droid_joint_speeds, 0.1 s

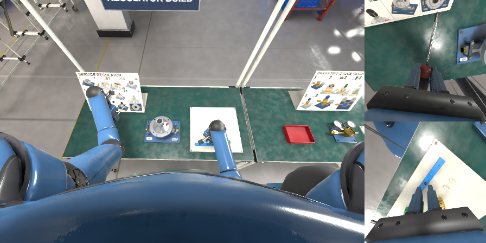R joints -9 -7 96 0 -90 54, 389 -168 73, 0 0 -100, 71 71 0, 16. L joints 27 23 76 0 -102 132, 506 434 165, -6 -2 -100, -36 -93 4, 27. Torso joints 845. Base. Camera 94 2 942, 45 1 -89, 2 -100 0

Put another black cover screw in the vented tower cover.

[0.03, 0.05, -0.39, 0.00, 0.33, -0.04, 0.83, 0.00, 0.01, -0.02, 0.00, 0.01, 0.00, 1.00, 0.000, 0.000, 0.000, 0.00]
